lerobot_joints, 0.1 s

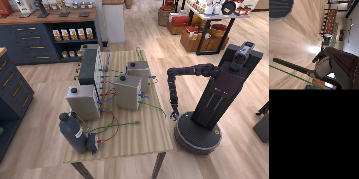R joints 11 68 -79 100 77 25 -93, 336 -244 609, 77 -9 -63, 12 99 0, 15, tips 13 20 105, 13 59 105, 6 37 62, -8 34 56, -18 33 50. Torso joints 579. Base. Camera 1184 -33 1830, -55 -44 -71, -63 78 0
{"j1.pos": 10.9, "j2.pos": 67.6, "j3.pos": -78.5, "j4.pos": 99.8, "j5.pos": 77.0, "j6.pos": 25.1, "j7.pos": -92.9, "grip.pos": 19, "thumb_x.pos": 13.0, "thumb_y.pos": 20.0, "thumb_z.pos": 104.6, "index_x.pos": 12.9, "index_y.pos": 59.1, "index_z.pos": 105.4, "middle_x.pos": 5.5, "middle_y.pos": 36.5, "middle_z.pos": 62.3, "ring_x.pos": -8.1, "ring_y.pos": 33.7, "ring_z.pos": 55.8, "little_x.pos": -17.6, "little_y.pos": 33.2, "little_z.pos": 50.1, "t1.pos": 578.7, "forward.pos": 0.0, "left.pos": 0.0, "turn_left.pos": 0.0}

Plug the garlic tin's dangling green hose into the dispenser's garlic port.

{"j1.pos": 10.7, "j2.pos": 67.9, "j3.pos": -78.1, "j4.pos": 100.3, "j5.pos": 77.3, "j6.pos": 24.8, "j7.pos": -93.2, "grip.pos": 19, "thumb_x.pos": 12.9, "thumb_y.pos": 19.5, "thumb_z.pos": 105.0, "index_x.pos": 12.8, "index_y.pos": 58.8, "index_z.pos": 106.0, "middle_x.pos": 5.4, "middle_y.pos": 36.6, "middle_z.pos": 61.8, "ring_x.pos": -8.1, "ring_y.pos": 33.7, "ring_z.pos": 56.1, "little_x.pos": -17.4, "little_y.pos": 33.2, "little_z.pos": 50.2, "t1.pos": 564.3, "forward.pos": 0.1, "left.pos": 0.1, "turn_left.pos": 0.0}
